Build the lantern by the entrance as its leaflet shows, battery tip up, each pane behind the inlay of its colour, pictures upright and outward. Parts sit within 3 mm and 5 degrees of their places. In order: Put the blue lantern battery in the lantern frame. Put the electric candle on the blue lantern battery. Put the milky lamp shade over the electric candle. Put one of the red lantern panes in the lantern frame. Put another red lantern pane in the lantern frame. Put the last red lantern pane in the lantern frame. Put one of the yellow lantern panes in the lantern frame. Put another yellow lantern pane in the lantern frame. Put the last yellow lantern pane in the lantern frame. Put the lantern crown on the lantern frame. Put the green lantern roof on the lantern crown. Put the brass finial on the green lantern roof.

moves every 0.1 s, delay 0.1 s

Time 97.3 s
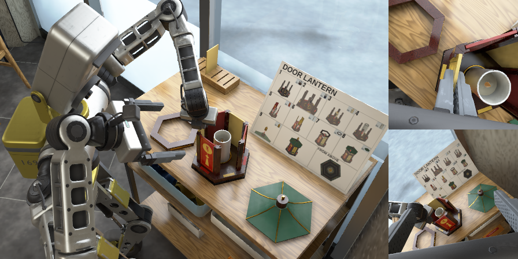C548 R492648386575548545538524411110e452672310 L509743477509592538597501476003e486660518

L500506500
L500504500
hold
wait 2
L500501500500500500521
hold
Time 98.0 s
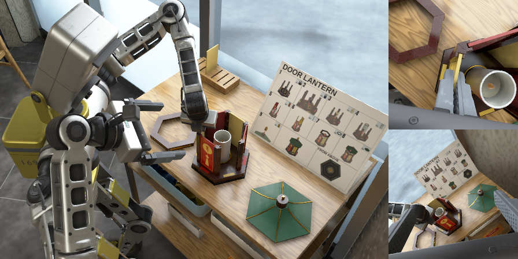C548 R492648386575548545538524411110e452672310 L509746477509592538597501476003e487662518

hold
hold
hold
hold
L500494500
L500487500
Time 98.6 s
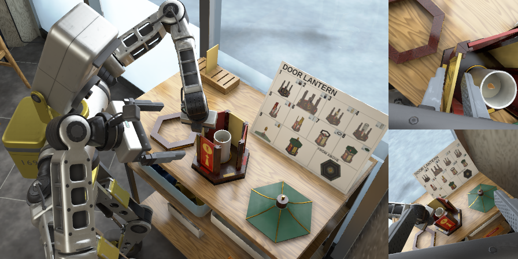C548 R492648386575548545538524411110e452672310 L509746477509592538597501476024e487662517

L501479503499501499500
L502474509497502498500
L503474520494504497500
L505479531492506495500
L507489543492508494500e456512552
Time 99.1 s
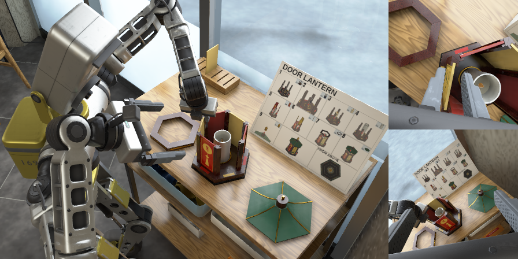C548 R492648386575548545538524411110e452672310 L509735481513593533596497472024e479659526

L508496551493509494500e450526554
L508499554495509495500e450543549
L507500556498508496500e452548539
L507500558501507497500
L507499559503507499500
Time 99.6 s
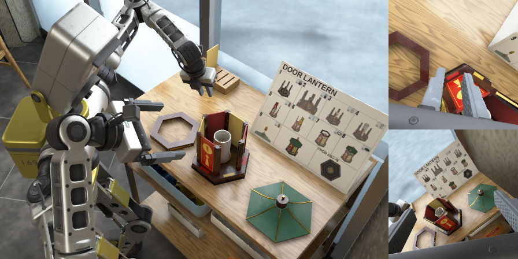C548 R492648386575548545538524411110e452672310 L513731508527595519589483459024e453676553

L507499558505507501500
L506500558505507503500
L505500558504507504500
L505500558504507505500
L506500558503507507500
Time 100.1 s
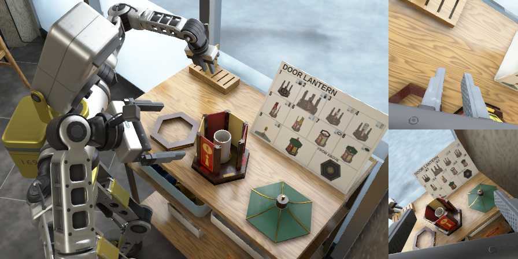C548 R492648386575548545538524411110e452672309 L517731540527594521583488446024e437688559

L506500557502507508500
L505500556500507509500
L505500555498507509500
L505502552496506509500
L505504545496506508500
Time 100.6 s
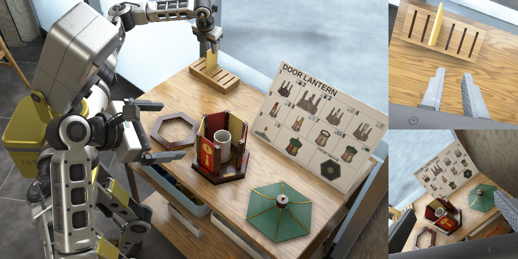C548 R492648386575548545538524411110e452672310 L519732571514597519576501435024e440687559

L504508533496505506500
L503512521497503504500
L503511511
L502508504
L501504500
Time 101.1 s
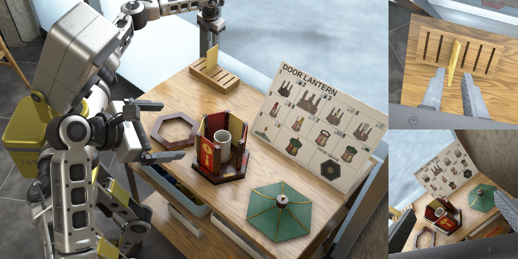C548 R492648386575548545538524411110e452671310 L521736588506599511571504430024e450684556

hold
hold
hold
L500503500
L501507501
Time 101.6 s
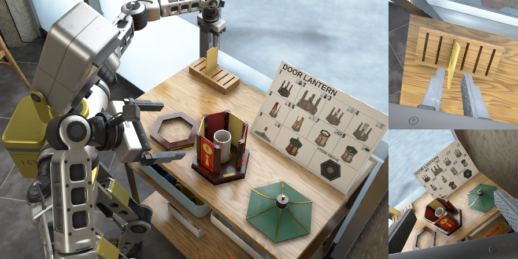C548 R492648386575548545538524411110e452671310 L521738588506599512571504430024e450684556

L501513501
L501518502500501500500
L501520502
L501519502e505501499
L501515502e503498498
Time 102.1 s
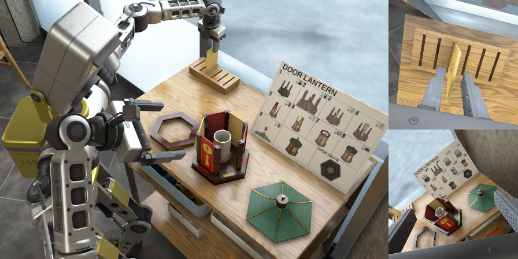C548 R492648386575548545538524411110e452671310 L521746589506599511571504429024e451685555

L501510501e503499499
Le501501500
hold
hold
L500500500500500500476
